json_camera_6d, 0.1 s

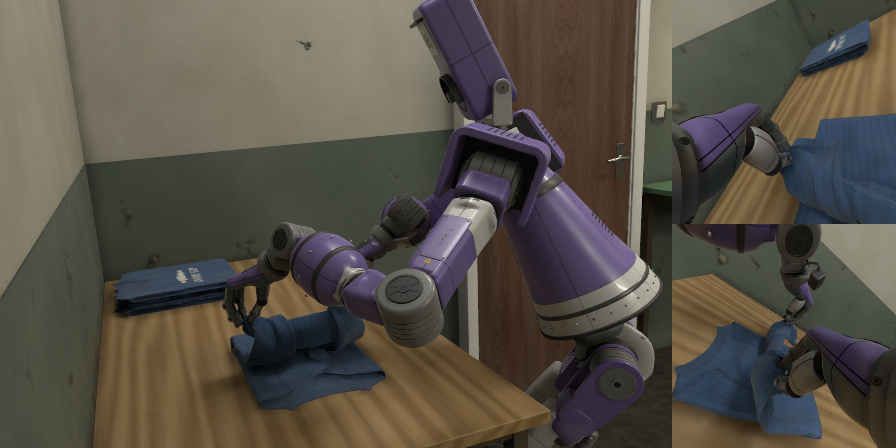R 30 163 1266, -12 98 18, -98 -9 -19, 0, tips 19 42 123, 21 58 126, 4 54 125, -13 50 121. L -182 195 1214, -9 95 29, 89 21 -41, 0, tips 16 -43 122, 20 -58 125, 4 -58 125, -13 -53 122. Base. Camera 1361, -7 -97 -21
{"right": {"position": [0.030, 0.163, 1.266], "rotation": [0.173, 0.196, -0.965, -0.977, -0.089, -0.193], "gripper": 0.000, "thumb": [0.019, 0.042, 0.123], "index": [0.021, 0.058, 0.126], "middle": [0.004, 0.054, 0.125], "ring": [-0.013, 0.050, 0.121]}, "left": {"position": [-0.182, 0.195, 1.214], "rotation": [0.447, -0.219, 0.867, 0.890, 0.208, -0.406], "gripper": 0.000, "thumb": [0.016, -0.043, 0.122], "index": [0.020, -0.058, 0.125], "middle": [0.004, -0.058, 0.125], "ring": [-0.013, -0.053, 0.122]}, "base": [0.000, 0.000, 0.000]}

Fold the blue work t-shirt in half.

{"right": {"position": [0.022, 0.131, 1.277], "rotation": [0.144, 0.205, -0.968, -0.976, -0.134, -0.174], "gripper": 0.000, "thumb": [0.018, 0.059, 0.116], "index": [0.020, 0.043, 0.120], "middle": [0.005, 0.050, 0.122], "ring": [-0.013, 0.051, 0.121]}, "left": {"position": [-0.189, 0.164, 1.221], "rotation": [0.463, -0.219, 0.859, 0.878, 0.248, -0.411], "gripper": 0.000, "thumb": [0.017, -0.056, 0.116], "index": [0.020, -0.047, 0.121], "middle": [0.004, -0.052, 0.123], "ring": [-0.013, -0.053, 0.122]}, "base": [0.000, 0.000, 0.000]}
